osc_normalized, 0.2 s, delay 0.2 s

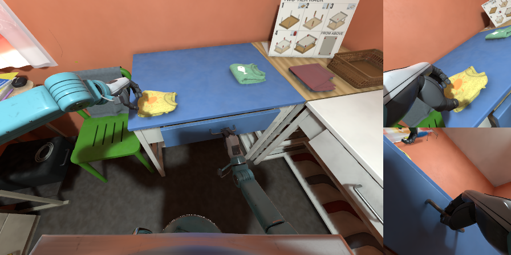R 551 -154 695, 92 19 -35, 34 7 94, 0, tips 16 44 123, 21 51 124, 7 46 124. L 566 205 882, 19 -27 -94, -98 0 -20, 42, tips 15 -18 124, 21 -75 125, 4 -76 125. Base. Head 0 55. Camera 183 0 1253, 57 0 -82, 0 -100 0

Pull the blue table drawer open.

[-0.132, -0.028, 0.002, 0.000, 0.000, 0.000, 1.00, 0.000, 0.000, 0.000, 0.000, 0.000, 0.000, 0.000, 0.000, 0.000, 0.000, 0.000, 0.000, 0.000, 0.000, 0.000, 0.12, 0.000, 0.000, 0.000, 0.000, 0.000, 0.000, 0.000, 0.000, 0.000, 0.000, 0.000, 0.000, 0.000, 0.000]
